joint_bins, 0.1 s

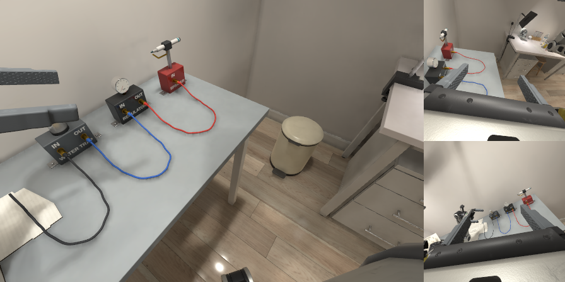R joints 45 60 34 129 -70 89 34, 306 -265 475, 70 69 -21, 61 -72 -32, 110. L joints 27 31 5 130 -91 84 -13, 397 128 284, 37 -86 -34, -91 -41 4, 110. Torso joints 354. Base. Head -16 49. Camera 116 -21 445, 64 -18 -75, -27 -96 0

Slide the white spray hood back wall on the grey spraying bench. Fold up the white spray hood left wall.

128 128 128 128 128 128 128 255 128 128 128 128 128 128 128 255 128 128 128 140 128 128
